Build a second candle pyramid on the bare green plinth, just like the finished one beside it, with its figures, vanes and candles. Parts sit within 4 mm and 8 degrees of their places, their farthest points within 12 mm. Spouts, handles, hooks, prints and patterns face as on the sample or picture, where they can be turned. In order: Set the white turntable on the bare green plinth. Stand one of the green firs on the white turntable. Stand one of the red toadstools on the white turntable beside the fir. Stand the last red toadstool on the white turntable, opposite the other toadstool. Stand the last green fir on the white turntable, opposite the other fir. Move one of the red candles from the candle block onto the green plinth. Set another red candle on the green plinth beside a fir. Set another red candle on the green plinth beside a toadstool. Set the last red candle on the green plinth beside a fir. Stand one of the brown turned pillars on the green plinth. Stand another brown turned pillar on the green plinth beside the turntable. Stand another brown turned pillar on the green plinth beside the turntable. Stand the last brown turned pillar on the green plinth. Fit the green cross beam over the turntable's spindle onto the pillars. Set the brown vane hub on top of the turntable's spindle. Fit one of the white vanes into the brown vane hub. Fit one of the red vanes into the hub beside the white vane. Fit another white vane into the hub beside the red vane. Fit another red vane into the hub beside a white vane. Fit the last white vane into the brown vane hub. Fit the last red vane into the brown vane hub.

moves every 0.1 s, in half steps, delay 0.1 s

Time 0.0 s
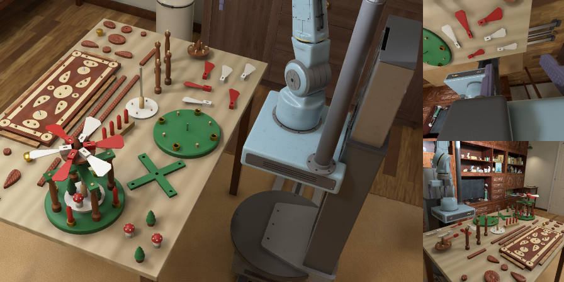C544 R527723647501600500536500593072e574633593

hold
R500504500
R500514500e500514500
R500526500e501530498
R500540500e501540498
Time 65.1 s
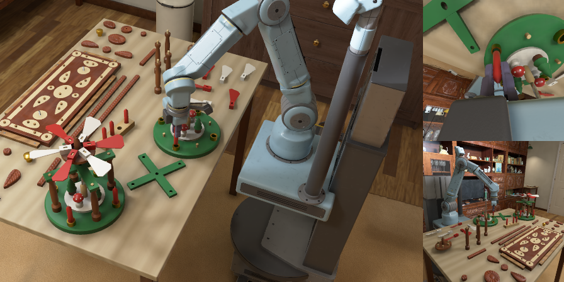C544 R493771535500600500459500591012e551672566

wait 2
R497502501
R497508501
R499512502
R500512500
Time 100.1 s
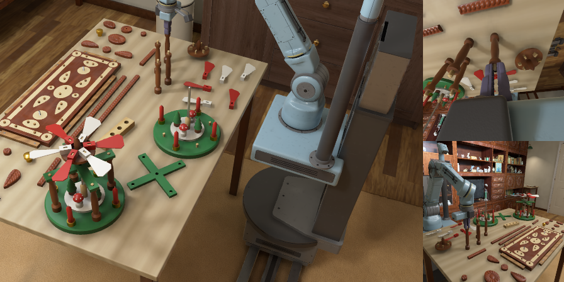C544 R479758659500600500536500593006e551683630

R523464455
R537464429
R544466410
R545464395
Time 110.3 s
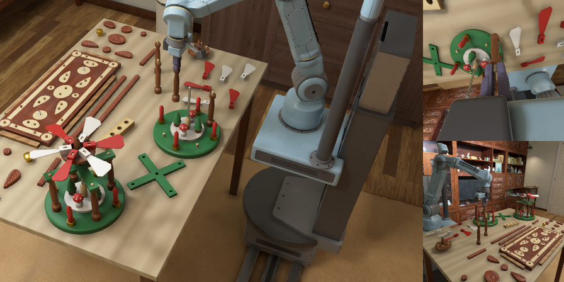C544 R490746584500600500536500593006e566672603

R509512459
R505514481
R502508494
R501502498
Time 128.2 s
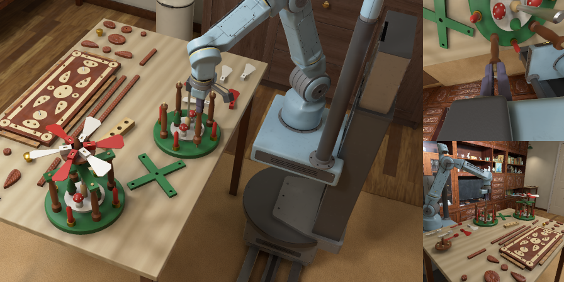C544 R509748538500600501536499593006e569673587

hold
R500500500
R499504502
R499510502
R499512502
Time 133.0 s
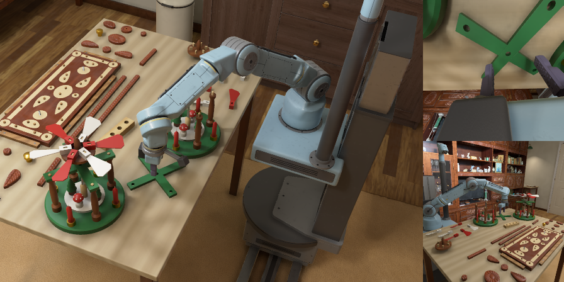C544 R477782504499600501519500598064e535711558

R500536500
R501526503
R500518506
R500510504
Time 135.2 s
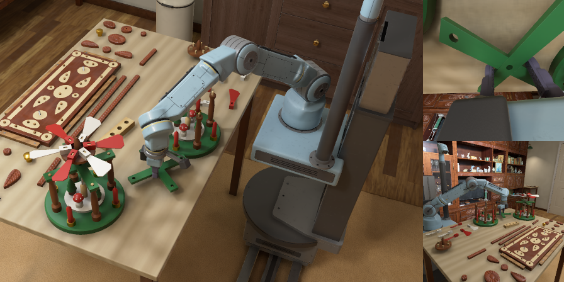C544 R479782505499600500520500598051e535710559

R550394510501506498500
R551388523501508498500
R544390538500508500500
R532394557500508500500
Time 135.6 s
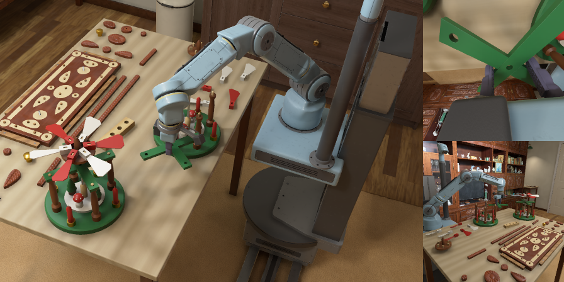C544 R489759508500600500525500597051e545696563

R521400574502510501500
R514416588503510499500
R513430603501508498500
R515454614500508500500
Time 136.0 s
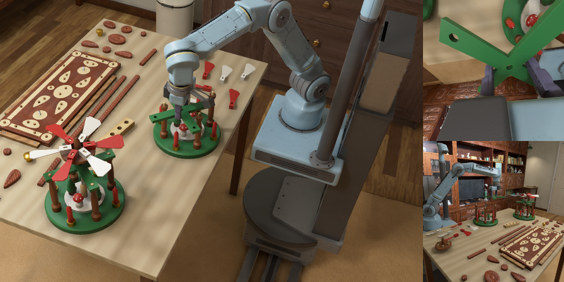C544 R494739525499600501531499595051e555683575

R517478615500508500500
R519500599
R516514577
R509520544503502499500
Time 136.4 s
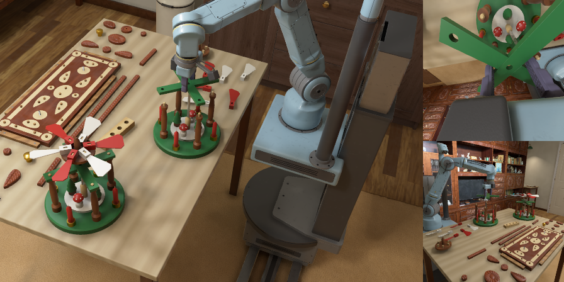C544 R497735548499600500535500594051e566673589

R504520523
R502512507500500500500
hold
hold
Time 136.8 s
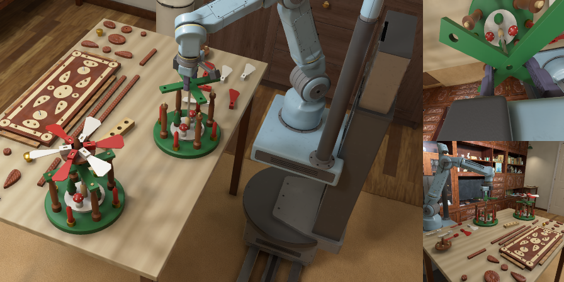C544 R499739553500600501536499593051e568672592

hold
R499508497
R497516497
R498528499
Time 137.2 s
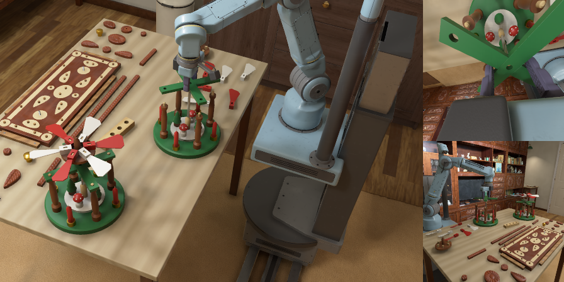C544 R498740552500600501536499593051e568672591

R500536500
R500534500
R500528500
R500516500
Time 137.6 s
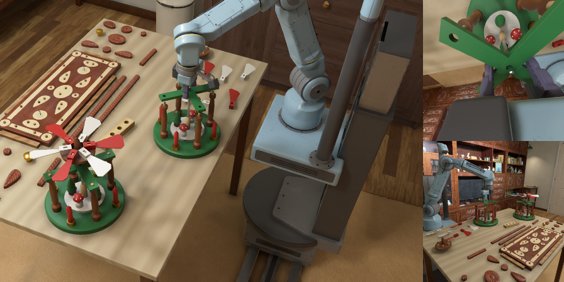C544 R498747552500600501536499593051e566673591

R500508500
hold
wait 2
R499502502
R499504502
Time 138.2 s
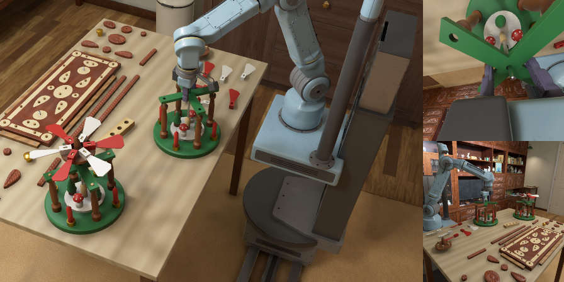C544 R498749552500600501536500593051e566673591

R501508503
R502510501
R500510500
R500510500
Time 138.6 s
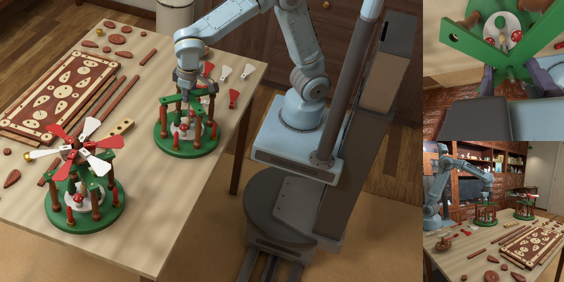C544 R498750552500600501536500593051e565673591

R500512500
R500516500
R500518500
R500516500
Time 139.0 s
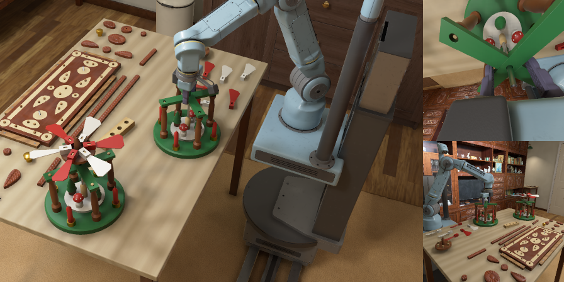C544 R498752552499600501536499593051e565673590

R500516500
R501518498
R501520498
R499524497
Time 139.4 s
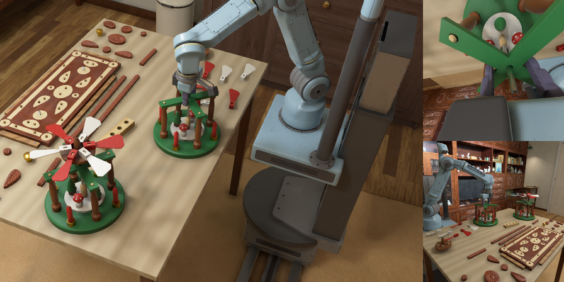C544 R498753553499600501535499594051e564674590

R499528497
hold
hold
R500512500
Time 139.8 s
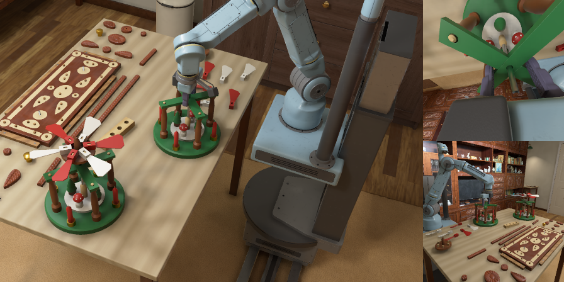C544 R498754552499600502536498593051e564674590

R500500500497500501510
R500498500497500501508
hold
R500498500498500499500
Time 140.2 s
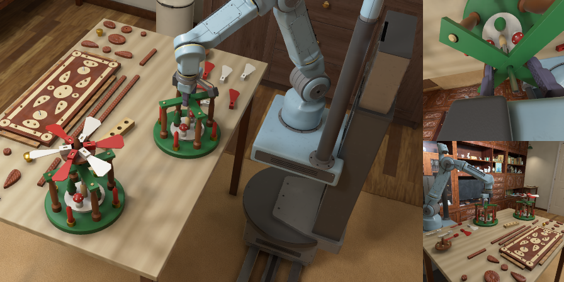C544 R498754552499600502536499593058e565674590

hold
hold
hold
R499488497
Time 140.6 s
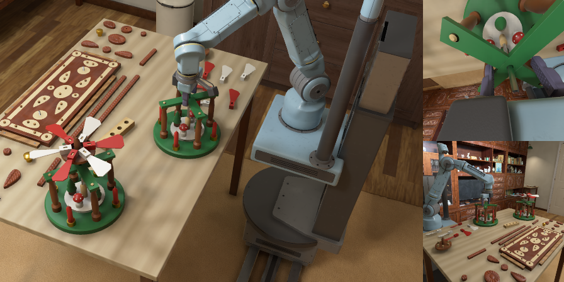C544 R498753552499600501536499593059e564674590

R497478497
R496474505
R495476519500500500469
R493474548
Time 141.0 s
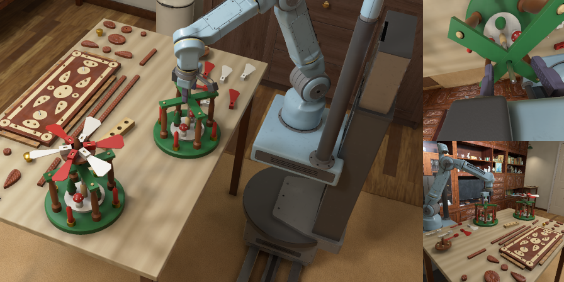C544 R498749553499600501536499593059e565673590

R489478575
R489484598
R492494612
R498504621
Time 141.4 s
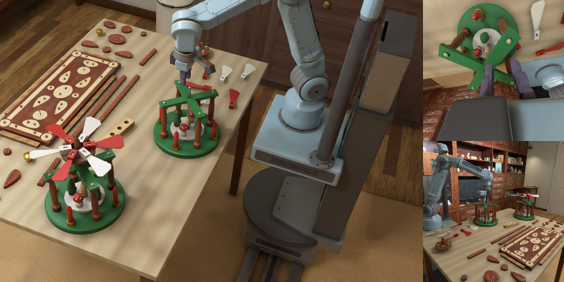C544 R495745570499600501536499593028e568671596

R503514618500498500500
R506522615
R511528615
R514532616
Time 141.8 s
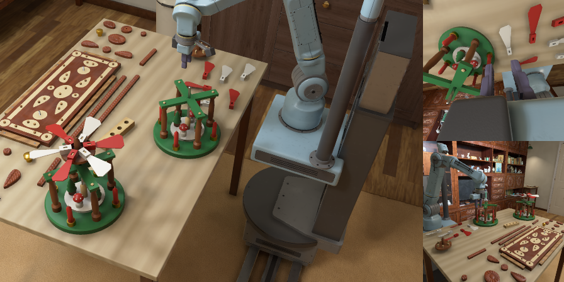C544 R496748596500600500535500594028e572669604

R517536615
R518538611
R518538611501498498500
R519536614
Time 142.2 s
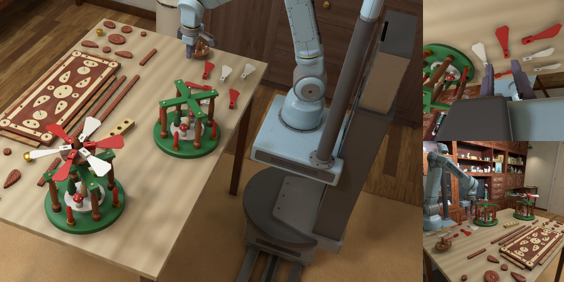C544 R500756621500600500535500594028e573669611

R518536613500500500500
R518532611
R518530613
R518526611
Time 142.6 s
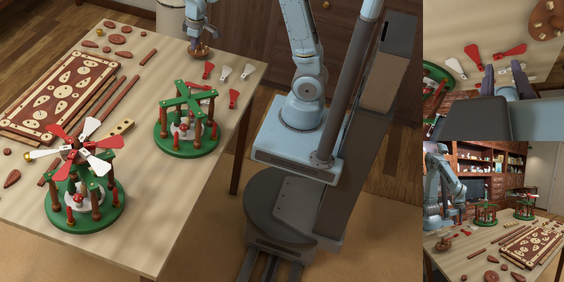C544 R504764646500600500534500594028e570671619

R515524604
R513518590
R510514572
R507510545
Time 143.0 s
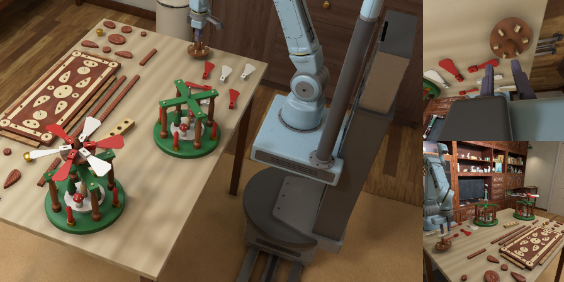C544 R508768667500600500534500594028e566674628

R503510527
R500506511
R500502504
R500498500500498500500
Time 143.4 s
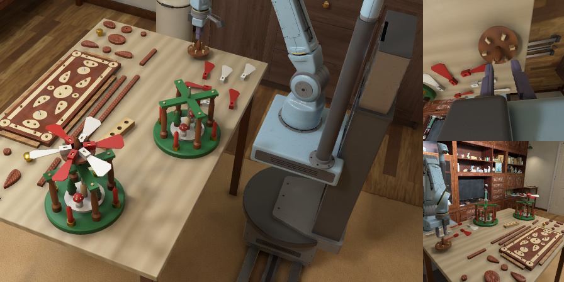C544 R508770672500600500534500594028e564676632

hold
hold
R501518498
R501536498
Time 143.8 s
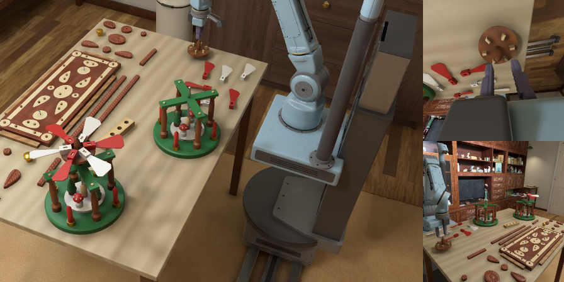C544 R508770672500600500533500594028e564676632

R500542500
R500538500
R501530503
R502522505
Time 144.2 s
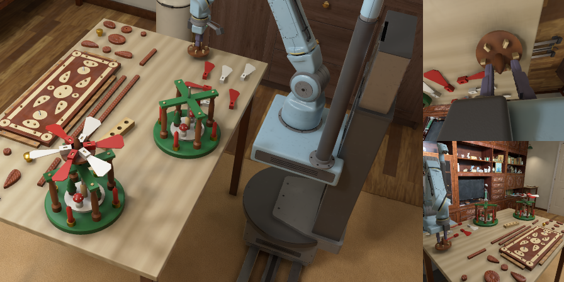C544 R508779672500600500533500594028e561678634

hold
hold
R500500500
R500500500500500500472
hold
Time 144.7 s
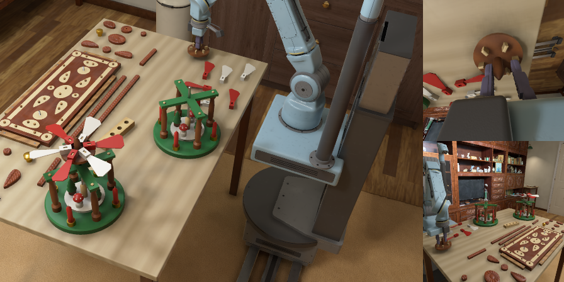C544 R509781673500600500533500594028e560679635

hold
hold
hold
hold
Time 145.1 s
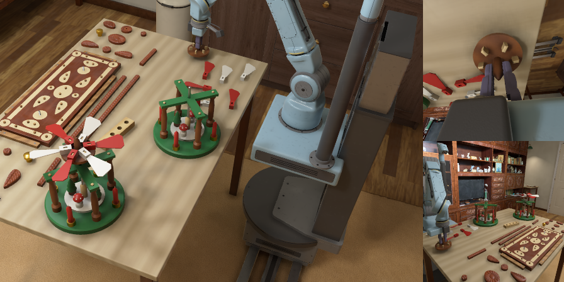C544 R509781673500600500533500594015e560679635

hold
hold
R498488499
R498476493
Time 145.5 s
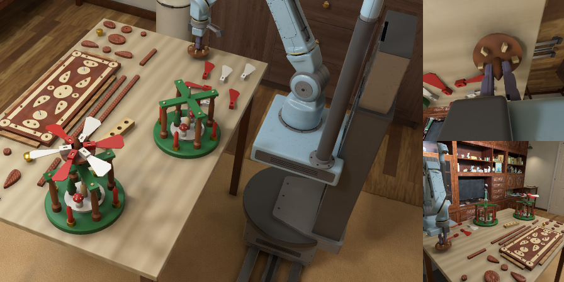C544 R509781673500600500533500594014e560679635

R496464471
R491458443
R487452414
R483450396
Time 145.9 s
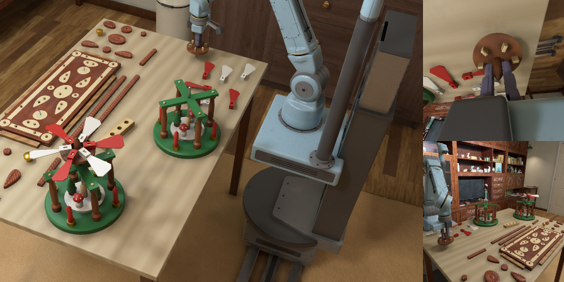C544 R507774666500600500533500594014e563676630

R478448387
R476448387500502500500
R476444387
R475442388
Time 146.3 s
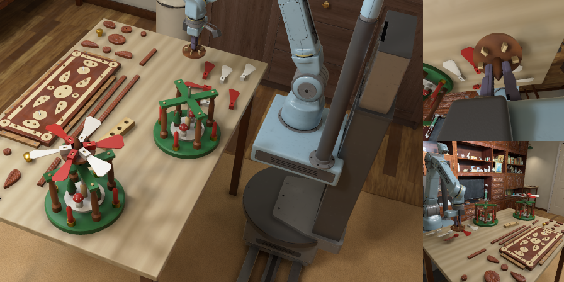C544 R503762643500600501534499594014e570671618

R475440390
R475440388
R480440388
R483442391
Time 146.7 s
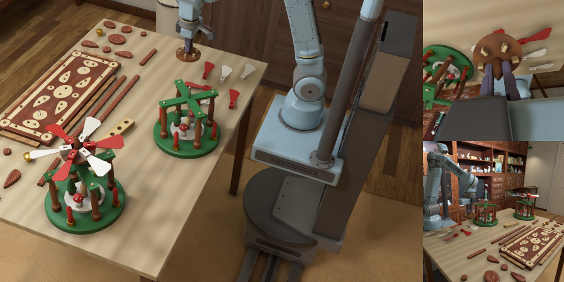C544 R498749618500600501534499594014e573669610

R486442388
R489444385
R496448383
R505452382
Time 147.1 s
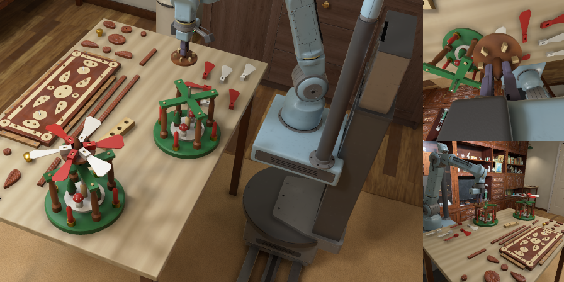C544 R495736594500600501534499594014e574669604

R513458385
R518466387
R519480403
R519492422
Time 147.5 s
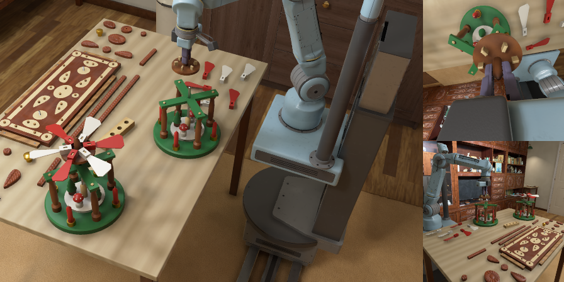C544 R497727569500600501534499594014e573669598

R513504454
R509512476
hold
R501502498
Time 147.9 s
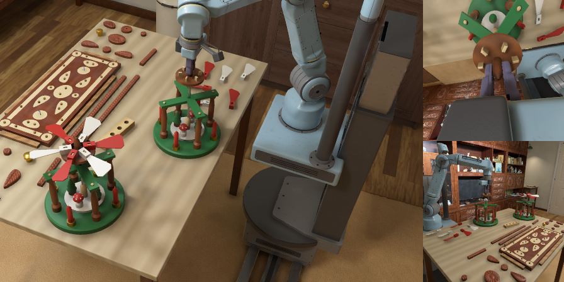C544 R500727557500600501534499594014e572670594

R500500500500502500500
hold
R500500500500500500500
R499500502
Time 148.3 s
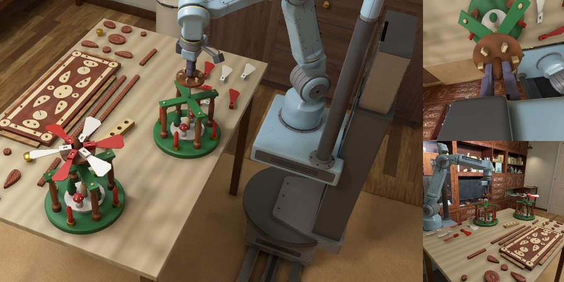C544 R500728556500600501535499594014e572670594

R499504502
R499508502
R499512502
R499512502
R500510500
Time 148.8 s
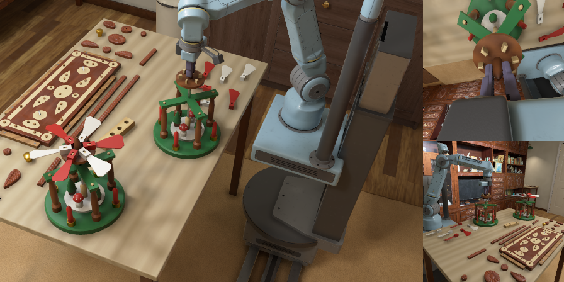C544 R500729557500600501535500594014e572670594

R500510500
R500512500
R500512500
R500514500
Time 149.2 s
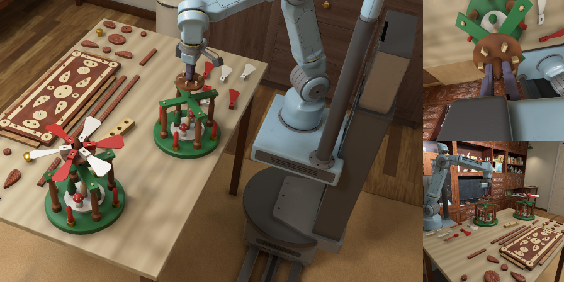C544 R500731557500600501535500594014e572670594

R500516500
R500516500
R500516500
R498516499
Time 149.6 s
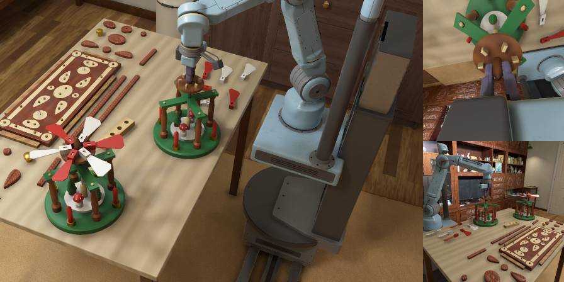C544 R500734557500600501535500594014e571670594

R498514499
R500512500
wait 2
R500506500
R498500499500500500510
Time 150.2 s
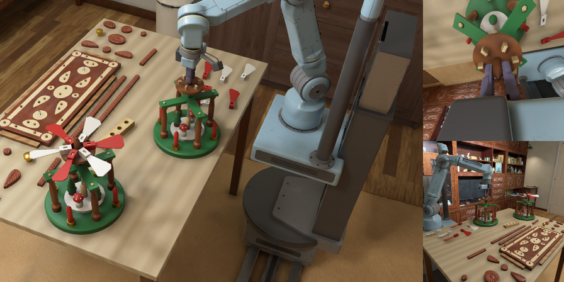C544 R500735557499600501535500594014e571670594

R498500499500500500508
hold
hold
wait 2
R499486497
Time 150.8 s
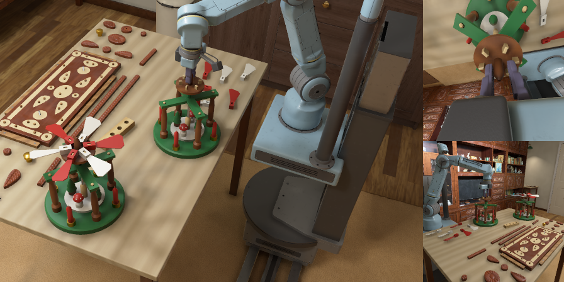C544 R500735557500600501535500594022e571670594

R500474496
R499466497
R499464504
R499470521
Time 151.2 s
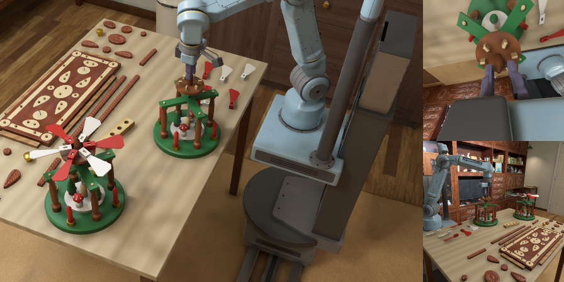C544 R500730556499600501535500594022e571670594

R497482542500500500506
R497506565500498500500
R498532580500496500500
R500558587500494500500
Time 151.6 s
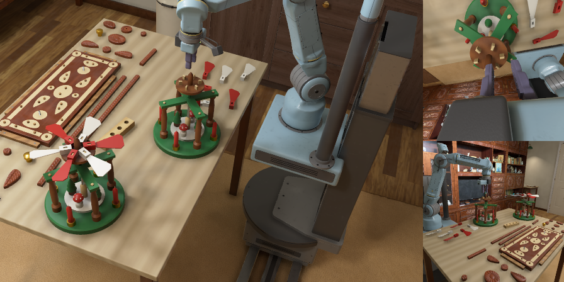C544 R499726564499600501534500594028e574669597

R503580582500494500500
R510594572500494500500
R519598563500494500500
R528602551500494500500
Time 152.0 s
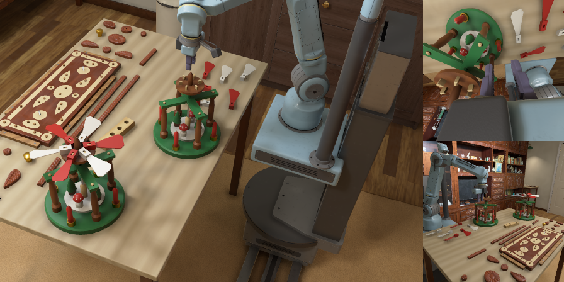C544 R500743582500600500530500595028e576668602

R535602543502494501500
R543598533502496501500
R545594528500498500500
R542578520
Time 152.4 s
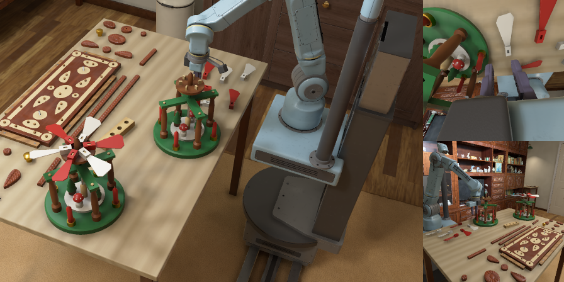C544 R508765592500600500526500597028e574668604

R533564514
R522542508
R513526505
R506510502
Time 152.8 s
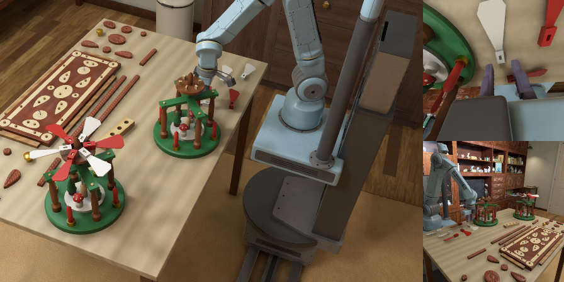C544 R515779595500600500525500597028e571670605

hold
R500500500
hold
R500502500
R501516498
R501530498
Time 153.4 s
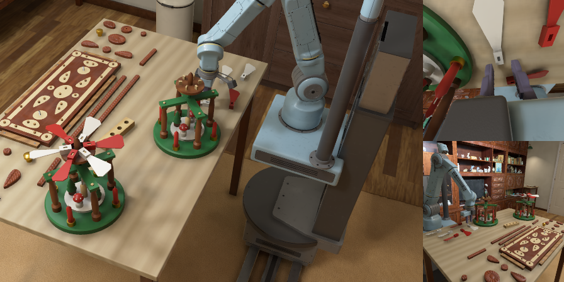C544 R516781595500600500525500597028e570670605

R498536499
R500536500
R501528503
R502518505
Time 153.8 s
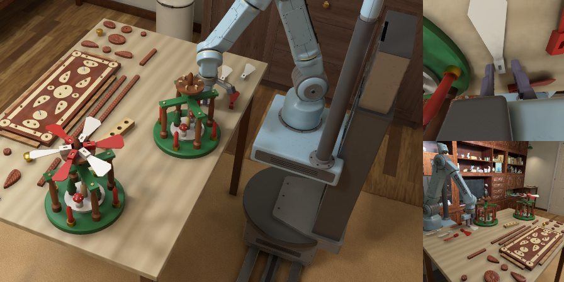C544 R516788595500600500525500597028e565672604

R501508503
hold
R500500500
R500500500501500498472
